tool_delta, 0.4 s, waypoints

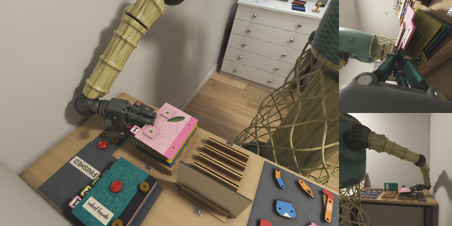R -52 476 420, 98 10 -19, -9 99 6, 2. Base. Camera 1375, 2 72 69, 100 -3 0

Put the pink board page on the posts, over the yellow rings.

R500504501500500500499 B500500500
